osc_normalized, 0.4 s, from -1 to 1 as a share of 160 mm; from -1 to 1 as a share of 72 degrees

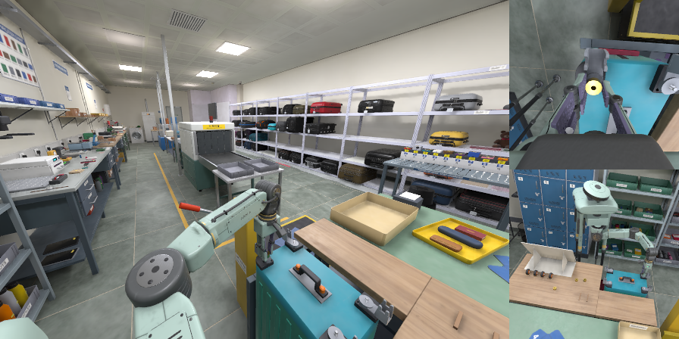R 679 342 53, 0 0 -100, 96 -29 0, 25. Base. Head 37 17. Camera 230 56 534, 76 58 -29, 61 -80 0

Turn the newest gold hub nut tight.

[-0.010, 0.002, -0.002, -0.001, 0.000, -0.006, 0.33, 0.000, 0.000, 0.000, 0.000, 0.000]
